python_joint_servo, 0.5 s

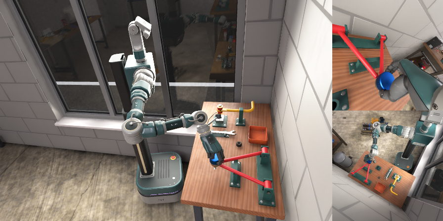R joints -40 76 35 112 42 -81 80, 407 -531 111, 0 1 -100, 45 -89 0, 51, tips 16 14 125, 24 80 126, 7 80 126, -10 42 56, -22 42 51. Torso joints 680. Base. Camera 287 -1335 1010, -8 81 -58, 99 0 -14
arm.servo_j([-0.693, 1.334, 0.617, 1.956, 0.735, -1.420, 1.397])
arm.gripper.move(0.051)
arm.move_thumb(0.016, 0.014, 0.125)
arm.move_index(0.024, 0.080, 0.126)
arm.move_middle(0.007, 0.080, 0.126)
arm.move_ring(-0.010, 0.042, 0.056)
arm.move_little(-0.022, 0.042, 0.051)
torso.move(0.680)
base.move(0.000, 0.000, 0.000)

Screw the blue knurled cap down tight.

arm.servo_j([-0.796, 1.830, 0.421, 1.740, 1.201, -1.604, 2.353])
arm.gripper.move(0.036)
arm.move_thumb(0.016, 0.023, 0.124)
arm.move_index(0.023, 0.075, 0.125)
arm.move_middle(0.007, 0.075, 0.124)
arm.move_ring(-0.010, 0.043, 0.056)
